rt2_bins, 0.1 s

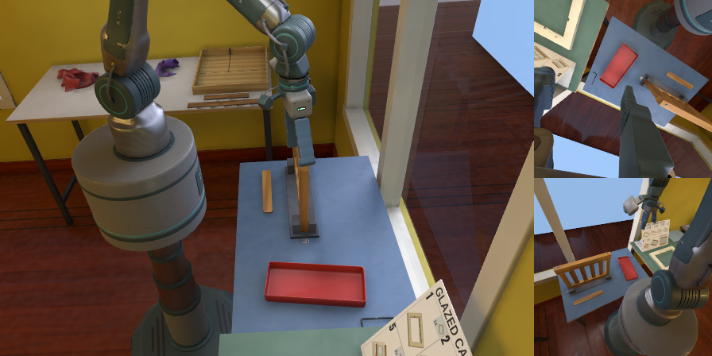R 400 -271 542, 0 0 -100, 0 100 0, 90. Camera 185 -1068 1119, 14 76 -64, 97 -22 -6

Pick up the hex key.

0 126 123 128 128 128 125 0
